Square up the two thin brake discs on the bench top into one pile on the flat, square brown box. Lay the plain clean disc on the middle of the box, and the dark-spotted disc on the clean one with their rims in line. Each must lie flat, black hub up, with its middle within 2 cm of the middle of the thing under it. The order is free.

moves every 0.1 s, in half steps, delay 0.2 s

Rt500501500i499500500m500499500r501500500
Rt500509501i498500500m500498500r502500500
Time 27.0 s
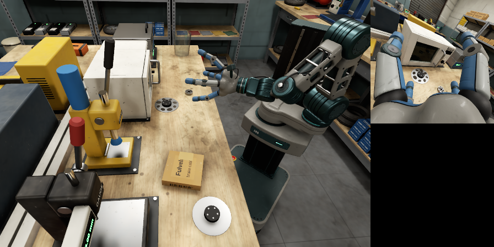C542 R518603437410507542542529586160t500407658i593500658m500593658r407500658e623551409

Rt500510501i480500506m500480506r520500506
Rt500511501i480500506m500480506r520500506
Rt500513500i480500505m500480505r520500505
Rt500513500i485500502m500480503r515500502
Rt500513499i489500501m500480502r511500501
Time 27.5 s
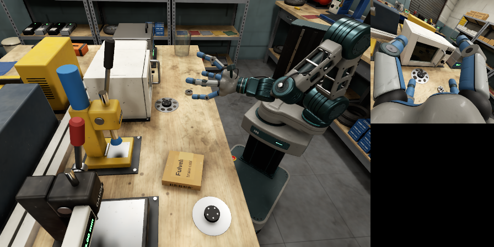C542 R518603437410507542542529586139t500419659i576500663m500576663r424500663e623551409

Rt500509499i491500500m500480501r509500500
Rt500506499i492500500m500480500r508500500
Ri493500499m500480498r507500499
Ri493500499m500480497r507500499
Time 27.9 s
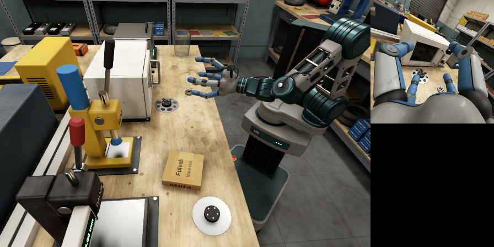C542 R518603437410507542542530586100t500434658i563500664m500554665r437500664e623551409

Ri494500499m500480496r506500499
Ri494500499m500481495r506500499
Ri494500498m500481494r506500498
R503504486497498497500i494500498m500482493r506500498
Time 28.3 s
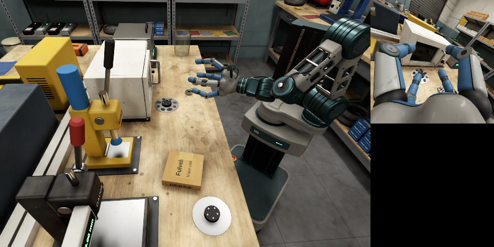C542 R518603437410507542542530586075t500436658i555500663m500530662r445500663e623551409

R506508463494496494500i495500498m500482492r505500498
R507514436487492490500i494500498m500483491r506500498
R508520412482488485500i494500498m500484490r506500498
R511522404477484480500i494500497m500484489r506500497
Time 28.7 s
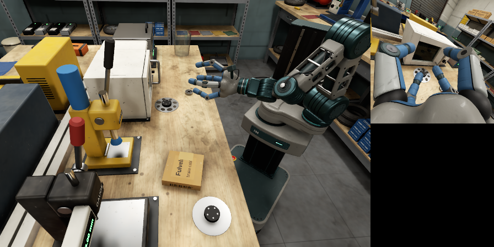C542 R519604431409511540541531586053t500436658i548500661m500508654r452500661e626551409

R512522402476482479500m500485488
R511522407474482477500m500486487
R508520412474482477500m500488487
R508520415474480477500m500491489
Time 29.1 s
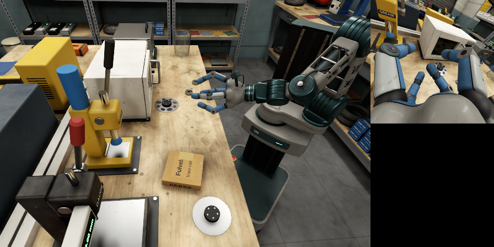C542 R521609411408529526537540584034t500436658i541500658m500489641r459500658e633550411

R508518418474480477500m500494491
R508518421474482477500m500496492
R508518424474482477500m500498493
R507520425474480477500m500498494
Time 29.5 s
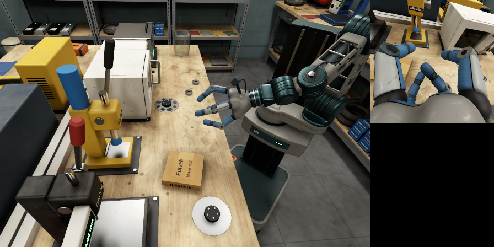C542 R523614392412547507533550580024t500436658i541500657m500479628r459500657e636549412

R507518425474480477500m500499494
R507520425474482477500m500499494
R507520422474482477500m500499494
R507522422473482476500m500499494
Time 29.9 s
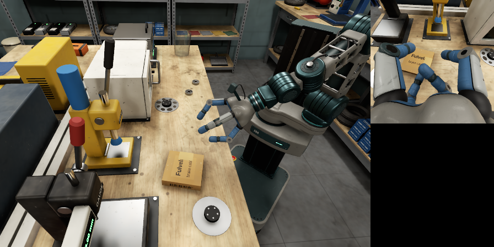C542 R525618375421560486531559575021t500436658i541500657m500476620r459500657e635549412

R505524421472482477500m500500494
R505526418473482479500m500500494
R507528414474482477500m500500494e449512483
R508530412474482477500m500500493
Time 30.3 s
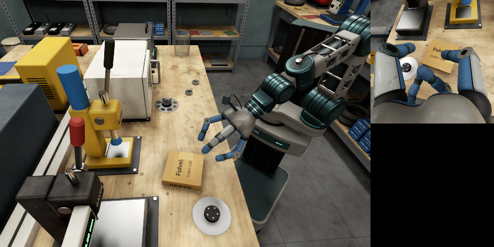C542 R527623358434567465533567567021t500436658i541500657m500476613r459500657e627550408

R508534412474484480500m500500493
R504534419479486485500m500500493
R504532434483488486500m500501494
R504524453487492490500m500501495
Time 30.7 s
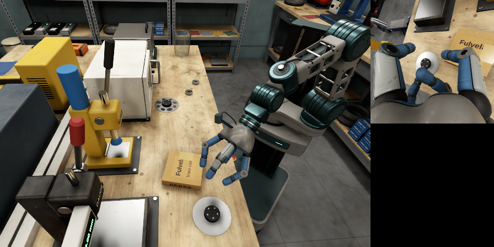C542 R529630338450568446535573559021t500436658i541500657m500476605r459500657e616553403

R501522467491496494500
R503516480494498497500m500500498
hold
hold
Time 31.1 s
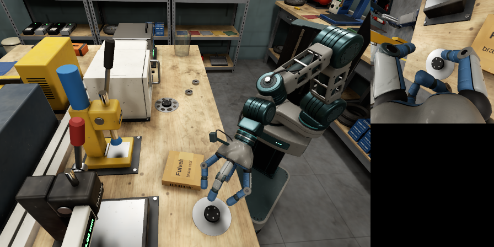C542 R530635329457566439537575555021t500436658i541500657m500476599r459500657e610555400

hold
hold
R496516493
R493532487
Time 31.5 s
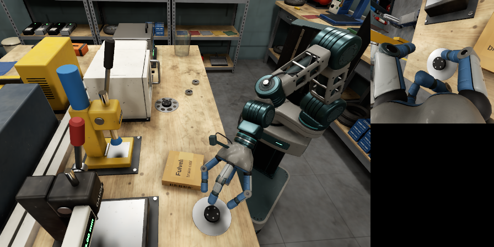C542 R530635328458566438537575554021t500436658i541500657m500476599r459500657e610555400

R493546484
R494550486
R496548490
R496540493
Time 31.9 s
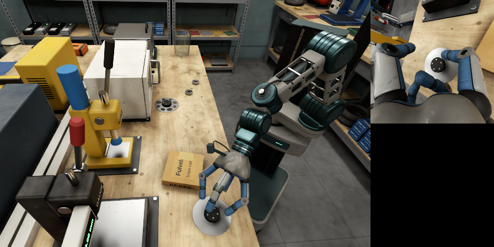C542 R528644326458566438537575555021t500436658i541500657m500476599r459500657e604558396

R500526497
R500514500
hold
R500502500
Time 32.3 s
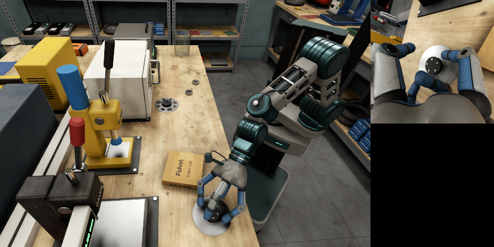C542 R528650325458566438537575555021t500436658i541500657m500476599r459500657e601560394

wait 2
Ri489500500r511500500
Ri493500502r507500502
Ri492500502r508500502
Ri491500501r509500501
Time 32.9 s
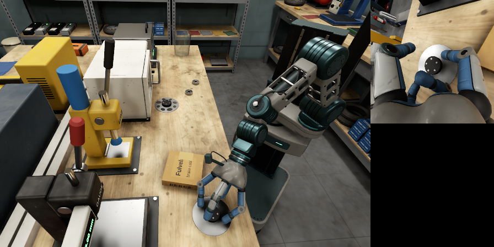C542 R528650325457566438537575555021t500436658i536500658m500476599r464500658e601560394

Ri489500499r511500499
Ri488500498r512500498
Ri486500497r514500497
Ri486500496
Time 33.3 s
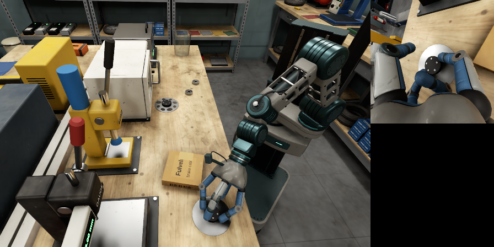C542 R528650325457566438537575554021t500436658i531500660m500476599r469500660e601560394

hold
hold
R500490500
R499478501
R496458504
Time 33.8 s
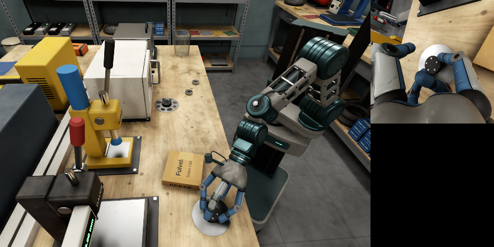C542 R528650325458566438537575554021t500436658i531500661m500476599r469500661e601560394

R496446507
R494452509
R496466507
R497482506
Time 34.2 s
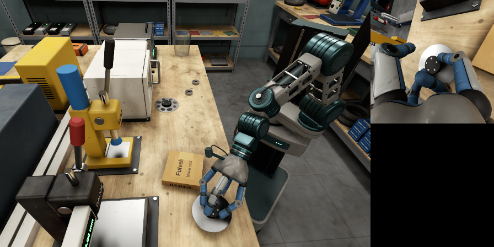C542 R528641326457566438537575555021t500436658i530500661m500476599r469500661e605557397

hold
hold
hold
R490496516500502500500
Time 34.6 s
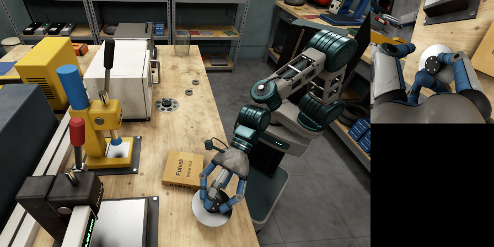C542 R527638326458566438537575555021t500436658i530500661m500476599r469500661e606556397

R479492535497506500500e500504517
R468488558496510501500
R463486571493514501500
R455486579493520501500
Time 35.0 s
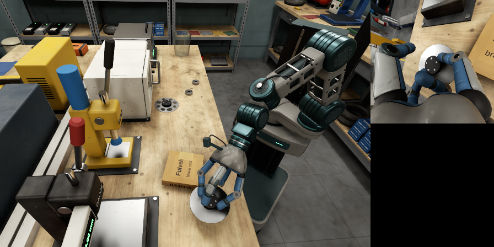C542 R524637331456565439539576553021t500436658i530500661m500476599r469500661e606556400

R454490584493522501500
R454496584492522503500
R455504579492520503500
R462518569494518503500e470498507
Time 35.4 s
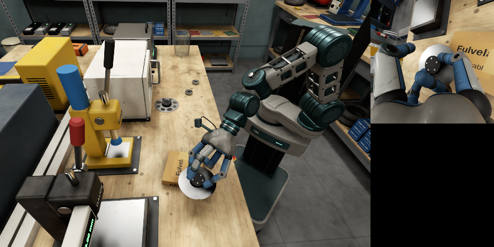C542 R515634349446561442544579543021t500436658i530500661m500476599r469500661e605555405

R472532554496512501500e462500504
R482538530497508500500
R492538514
R499526504
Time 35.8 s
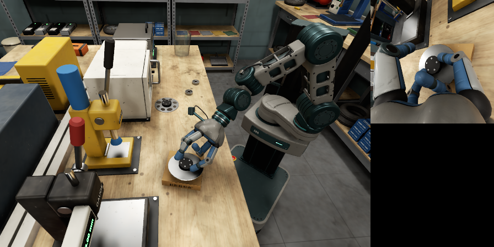C542 R507639362439558446547581534021t500436658i530500661m500476599r469500661e598555407

R499516501
hold
hold
Ri510500500r492500500
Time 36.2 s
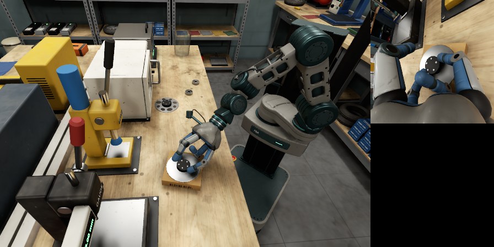C542 R507643363438557446547582533021t500436658i530500660m500476599r468500662e596557407

Rr489500500
Ri510500500r489500500
R501508501i513500501
Ri517500502r501500500
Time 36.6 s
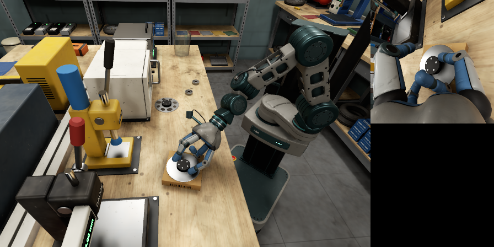C542 R507643363438557446547582533021t500436658i533500659m500476599r460500662e596557407

Ri519500503
Ri516500503r504500500
Ri511500503
Ri505500502
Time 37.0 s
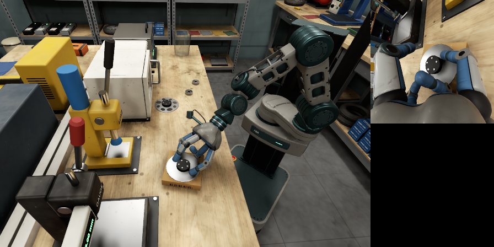C542 R507643363438557446546582534021t500436658i541500660m500476599r461500662e596557407

Ri501500502
Ri497500502
R500510500i495500502
R501506499i495500501
R507488501
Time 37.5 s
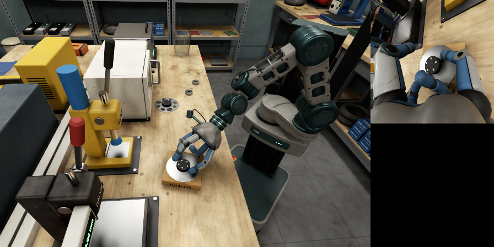C542 R507643363437557447546582534021t500436658i538500662m500476599r461500662e596557407

R511464511499502496500i497500499
R511438537500508497500i502500498
R512432562501512496500i507500498r499500498e559468500
R509446585501516496500i507500498r497500498e545472494
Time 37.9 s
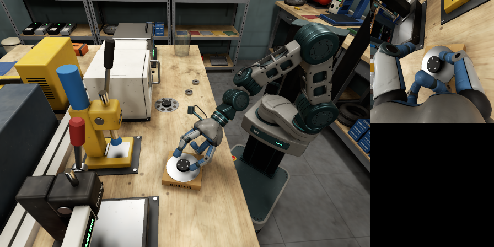C542 R509636367437558448549581532021t500436658i535500661m500476599r461500662e603553408

R502466598503518497500i504500498r496500498e530482493
R499480606504520496500i501500498r498500498
R496490609504520496500i500500498r500500498
R490498609504522496500
